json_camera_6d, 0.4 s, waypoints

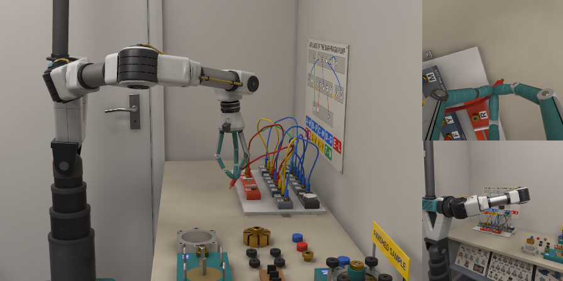R 75 109 1745, 8 97 22, -73 -9 67, 1, tips 0 -5 199, 6 3 198, -6 6 200. Base. Camera 583, 0 -98 -21
{"arm": {"position": [0.075, 0.109, 1.745], "rotation": [-0.677, 0.212, -0.705, -0.732, -0.095, 0.675], "gripper": 0.001, "thumb": [0.000, -0.005, 0.199], "index": [0.006, 0.003, 0.198], "middle": [-0.006, 0.006, 0.200]}, "base": [0.000, 0.000, 0.000]}

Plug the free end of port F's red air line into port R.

{"arm": {"position": [0.119, 0.068, 1.805], "rotation": [-0.564, 0.613, -0.553, -0.642, 0.095, 0.761], "gripper": 0.000, "thumb": [0.000, 0.002, 0.197], "index": [0.002, 0.001, 0.196], "middle": [0.004, -0.002, 0.196]}, "base": [0.000, 0.000, 0.000]}
